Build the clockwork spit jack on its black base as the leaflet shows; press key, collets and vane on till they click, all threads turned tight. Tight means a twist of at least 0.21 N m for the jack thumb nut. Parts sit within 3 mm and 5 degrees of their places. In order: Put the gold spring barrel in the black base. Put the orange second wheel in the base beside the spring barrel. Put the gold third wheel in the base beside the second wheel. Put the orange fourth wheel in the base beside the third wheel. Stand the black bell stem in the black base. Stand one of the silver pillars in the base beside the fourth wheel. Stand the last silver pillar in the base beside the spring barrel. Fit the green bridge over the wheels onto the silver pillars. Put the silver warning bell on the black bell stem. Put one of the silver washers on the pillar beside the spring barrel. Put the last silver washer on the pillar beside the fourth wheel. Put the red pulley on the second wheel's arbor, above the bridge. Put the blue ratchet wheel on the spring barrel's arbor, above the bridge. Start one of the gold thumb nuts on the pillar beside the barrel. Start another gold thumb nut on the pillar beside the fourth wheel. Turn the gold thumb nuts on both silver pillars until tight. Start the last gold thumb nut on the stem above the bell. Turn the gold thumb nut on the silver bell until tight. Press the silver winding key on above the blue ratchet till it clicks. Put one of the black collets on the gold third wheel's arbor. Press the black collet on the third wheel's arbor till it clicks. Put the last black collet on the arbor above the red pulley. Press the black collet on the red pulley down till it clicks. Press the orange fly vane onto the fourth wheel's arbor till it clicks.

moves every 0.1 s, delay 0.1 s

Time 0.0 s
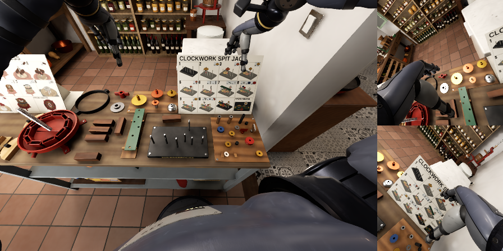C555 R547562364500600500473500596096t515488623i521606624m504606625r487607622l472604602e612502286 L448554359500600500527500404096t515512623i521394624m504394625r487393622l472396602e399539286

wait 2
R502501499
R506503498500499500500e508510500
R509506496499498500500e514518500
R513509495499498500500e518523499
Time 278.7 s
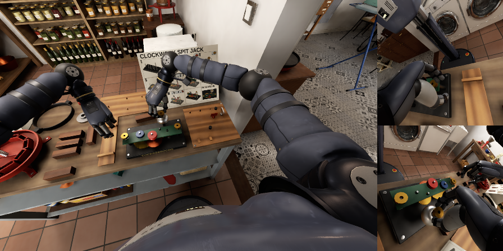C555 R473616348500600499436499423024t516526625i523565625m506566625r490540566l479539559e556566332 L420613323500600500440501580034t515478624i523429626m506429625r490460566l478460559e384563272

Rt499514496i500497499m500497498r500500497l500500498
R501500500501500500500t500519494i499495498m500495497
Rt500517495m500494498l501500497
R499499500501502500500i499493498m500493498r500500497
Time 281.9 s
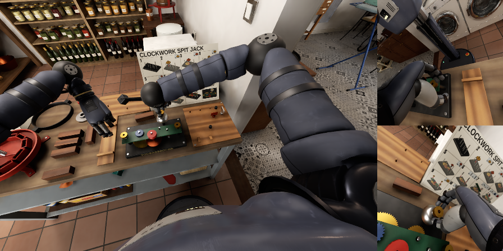C555 R473615348501600500481500598030t516524624i524569625m506569625r490542557l478541552e552543333 L420612323501600500440501580034t515478624i523429626m506429625r490460566l478460559e384562272

R500499500500446501500r500499504l501499503e540493497
R500500500499453501500l500500503
R500499501499462501500r500500502l500500502
R500499501500466501500i500501500l501499502
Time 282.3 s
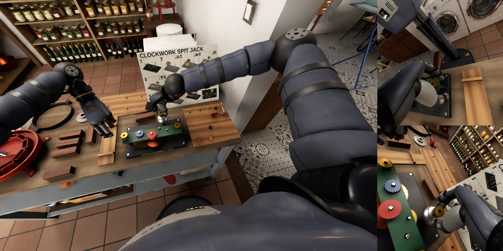C555 R473616348501600500420501560030t515524624i524569625m506570625r490541562l478540557e567541331 L420613323500600500440501580034t515478624i523429626m506429625r490460566l478460559e384562272

R500499501500468501500r500500502l501499502
R500499501500470501500r500500502
R499500500500470501500r500500502l500500501
R500500500500469500500e503536502
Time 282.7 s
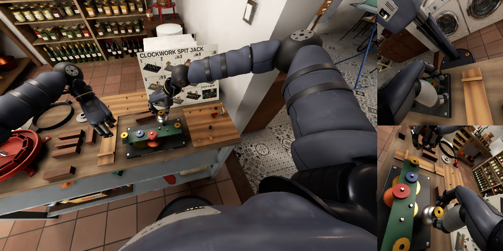C555 R473616349500600500401500512031t515524624i524570625m506570625r490541565l479539559e571544331 L420612323501600500440501580034t515478624i523429626m506429625r490460566l478460559e384562272

R500500500500465500500e497549501
R501501500500460500500e485549500
R500501500500454500500
R499500500500449500500
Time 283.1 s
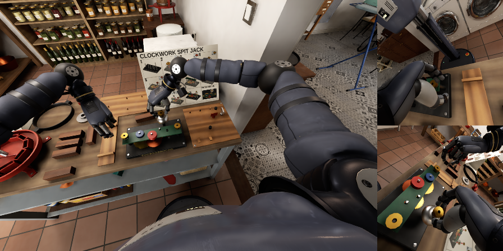C555 R473616348500600500407500464031t515524624i524570625m506570625r490541565l479539559e568560331 L420613323500600500440501580034t515478624i523429626m506429625r490460566l478460559e383563272

R499500499501446501500t500505500i500496500m500495500
R499500499501445501500e442497498
R500499500500455500500i500496500
R500498500501476499500t500499500i500496500m500496500
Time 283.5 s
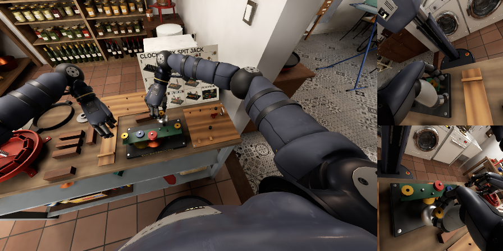C555 R473617348499600499459499409025t515526625i524567625m506566625r490541565l479539559e548564331 L420613323500600500440501580034t515478624i523429626m506429625r490460566l478460559e384563272

R500499499501493499500t500504499i499500500m500499500
Rt500511497i499498499m500497498r500500499l500501498
Rt501518495i499495498m500495497r500500497l501500497
R500500500t501519495i499494498m500493497
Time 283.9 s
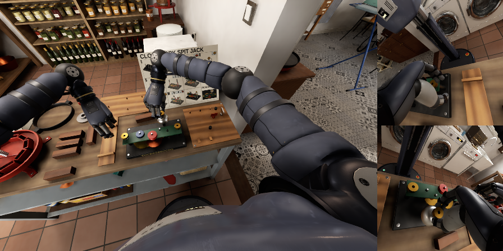C555 R473616348499600499470499405022t516527624i523565625m506565625r490541564l479539558e541563331 L420613322500600500440501580034t515478624i523429626m506429625r490460566l478460559e384563271

R500499500501502500500r500500497l501501497
R500499499501520500500r500500497l501501498
R500500499500541500500t501516496l500500498e547502505
R500500500500553500500r500500497l500500498
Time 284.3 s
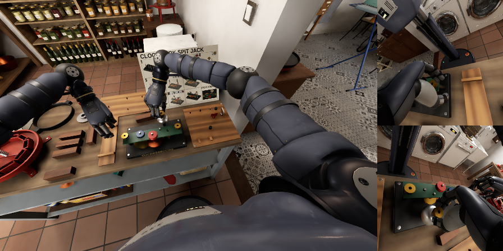C555 R473617349500600500452500413021t516528624i523564624m506564625r490541561l479540555e545563331 L420614323501600500440501580034t515478624i523429626m506429625r490460566l478460559e384563272

R500499500500554500500
R500500499500550500500t501516495r500501497l500501498e545491498
R500500500500544501500e532479499
R500500500500541501500
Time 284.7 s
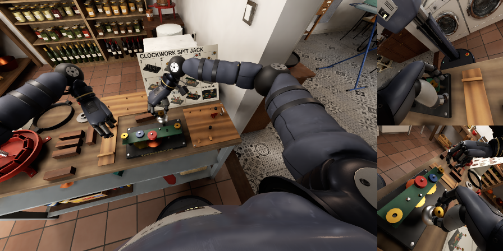C555 R473617349501600501405501470021t515528624i523565624m506565625r490541558l479540553e566562332 L420613323501600500440501580034t515478624i523429626m506429625r490460566l478460559e384563272

R500500500500538500500t502516495r499501498l500501499
R500500500499536500500e508488499 Le500499500
R500500500499536500500e504498499 Le500500500
R500500500500537500500
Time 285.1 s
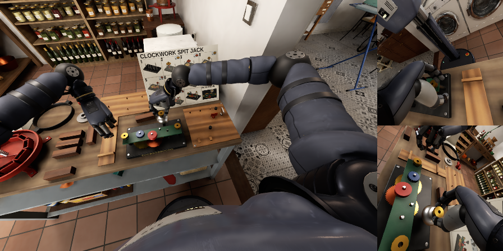C555 R473617348500600500403500524021t515529624i523565624m506565625r490542556l478541552e573553331 L420613323501600500440501580034t515478624i523429626m506429625r490460566l478460559e384563272

R500500500500538500500
R500500500500540500500
R500500500500547500500
R500500500500553500500t503514496i499493498m500491497r500501499l500500499e464507504
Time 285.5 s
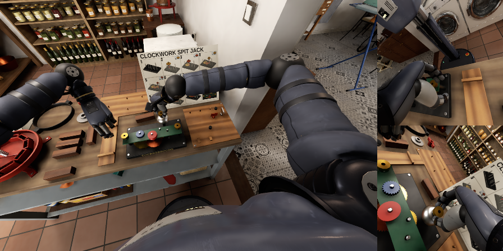C555 R473617348500600500432500573021t515529624i523565625m506565625r490542556l478541552e571555331 L420613323501600500440501580034t515478624i523429626m506429625r490460566l478460559e384563272

R500500500500555500500
R500500501500555499500e450507500
R500500500500555499500
R500500500499556499500e449506494
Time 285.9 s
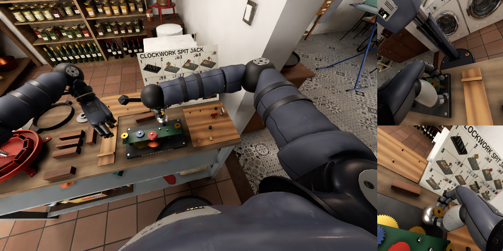C555 R473617349499600500506500600021t516528624i523565624m506565625r490543556l478541551e554558333 L420613323501600500440501580034t515478624i523429626m506429625r490460566l478460559e384563272

R500501500499556499500e449491492
R500500500499549499500t501510497i500496499m500495498e457478492
R500500499500528499500t500503500i500499500m500499500e474483494
R500500500500503500500t500499500i500501500m500501500e493484499
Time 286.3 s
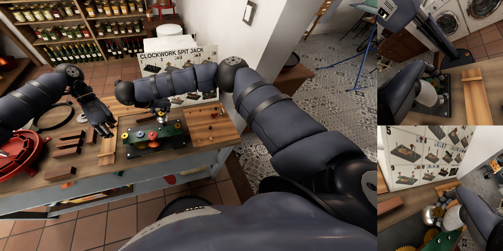C555 R473617349500600500572500570022t516528624i524565624m507565625r490543556l478541551e535556330 L420614323501600500440501580034t515478624i523429626m506429625r490460566l478460559e384563272

R501500500500474500500t500498500i499503500m500502500e516481505
R501500500500453500500t501497500m500502500
R501499500500445500500i500502500
R501500499500444500500t500499500m500501500
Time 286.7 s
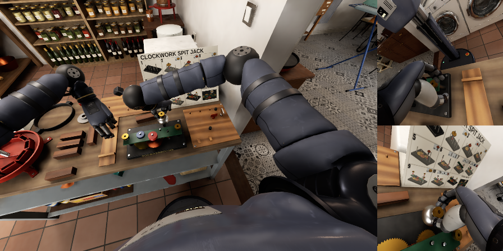C555 R473618349500600500535500594027t517525624i523568625m507567625r490543556l478541551e539550331 L420615323501600500440501580034t515478624i523429626m506429625r490460566l478460559e384563272

R500500500499444500500t499499500m500502500r500499502l500499501
R500500500500444500500r500498506l501498505e548493500
R500499500500445501500i500501501r500499504l501499504
R500498500499448501500t499499500r500499506l501499506e537493496
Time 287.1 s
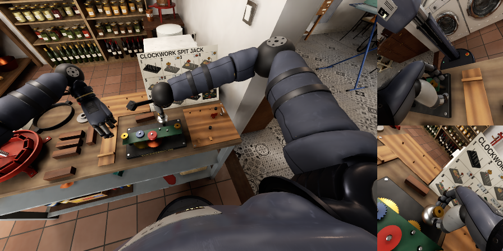C555 R473616348501600500454500589029t516524624i523568625m507569625r490541559l478540553e559544333 L420613323501600500440501580034t515478624i523429626m506429625r490460566l478460559e384562272

R500498500500456501500r500499505
R500500500500464501500r500499505l500499504
R500499501500467501500r500500502l500500502
R500499502500469501500r500500502
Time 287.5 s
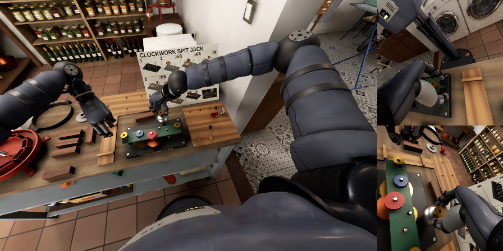C555 R473616348501600500411501545031t515524624i523569626m507570625r490540565l478539559e570541331 L420612323501600500440501580034t515478624i523429626m506429625r490460566l478460559e384562272

R500499501500470501500r500500501
R500500501500470500500
R500500500500468500500e499536502 Le501500500
R499500499500463500500e493549500
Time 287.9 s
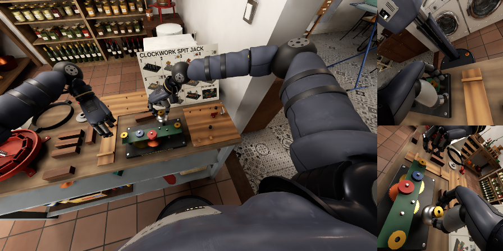C555 R473615349500600501400500502031t515524624i523569626m507570625r490540566l478539559e571546331 L420612323500600500440501580034t515478624i523429626m506429625r490460566l478460559e384562272

R501501500500457500500e481546499
R501501500500451500500t500505500i500494500m500495500
R499500500500447500500
R498499499500457500500t500505500i500494500m500495500
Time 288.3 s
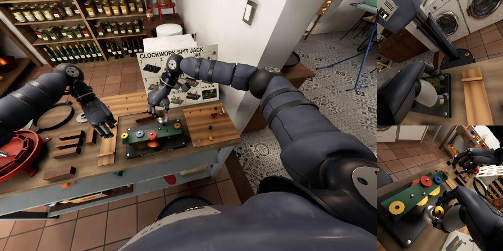C555 R473617348500600500420500440027t515526624i523567626m507568625r490540566l478539559e563564331 L420613323500600500440501580034t515478624i523429626m506429625r490460566l478460559e384564271

R499499499500478500500t500501500i500498500m500499500
Rt499509498i500497499m500498499r500500499
R501500500t499516496i499495498m500496498r500500497l501500497
Rt499513496
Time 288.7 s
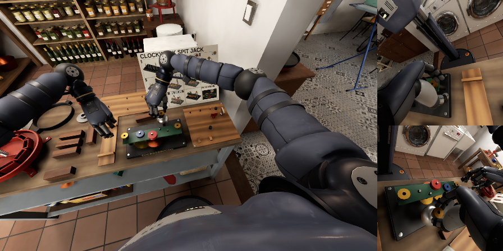C555 R473616348499600499441499419023t516527625i524564626m507565625r490540566l478539559e551565332 L420613323500600500440501580034t515478624i523429626m506429625r490460566l478460559e384564272

R500500500501511500500t500517495i499492498m499493497r500500497
R500500500501532500500t500518495m499492497r500500497l501501498e532497502
R500500500500546500500t501519494i499491497m499492497l501501498
R500499500500549500500t502521493m500492497r500500497l500501498
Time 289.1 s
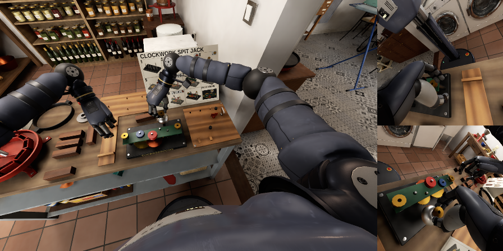C555 R473617349500600500419500441021t515528624i524564626m506565625r490540562l479540556e558565332 L420613323501600500440501580034t515478624i523429626m506429625r490460566l478460559e384564272

R500499500500546500500i498490497m500491497r500500497l500500498e531479499
R499500500500541501500t503523492i498489496m500489496l500500498
R500500500500536501500t503524491i498488496r500501497l500501498
R500500500499535500500t503525491l500501498e508489499
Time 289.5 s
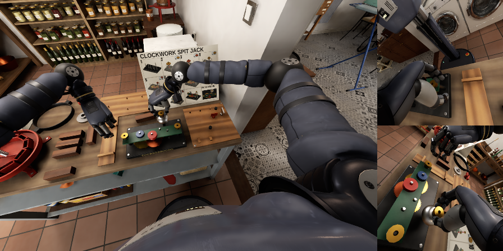C555 R473617349500600501400500502020t514529624i524563625m506565625r490540559l479540553e572557331 L420613323501600500440501580034t515478624i523429626m506429625r490460566l478460559e384564272

R500500500499536500500t505524491m500489495e501497500
R500500501500537500500 Le499497499
R500500501500540500500t508522493i498490497r500501499l500501499e492507501
R500500501500544500500
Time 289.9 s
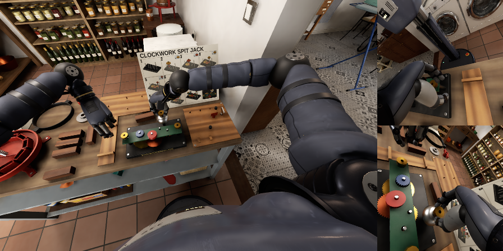C555 R473617348500600500414500551020t510530623i524563625m507566625r490541557l478541551e574555331 L420613323501600500440501580034t515478624i523429626m506429625r490460566l478460559e384563272

R500500502500548500500t511521493
R500500502500550499500t511520493r499502499e464506504
R501500501500551499500t507520493i497490497m499490496
R500500500500552499500e454506500
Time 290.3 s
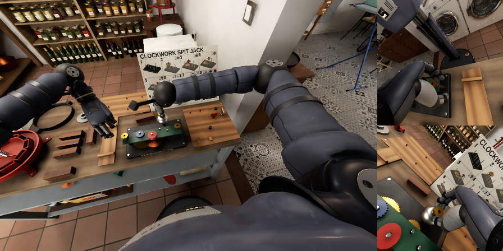C555 R472617348500600500468500595020t515529624i525564625m507565624r490543556l478542551e563559332 L420613323500600500440501580034t515478624i523429626m506429625r490460566l478460559e384563272

R500500500500552499500
R501500500500552499500e454502495
R502500500500543499500t505512497i499495498m500494498e461490495
R502500499500523499500t502501500i500499500m500499500e480485498
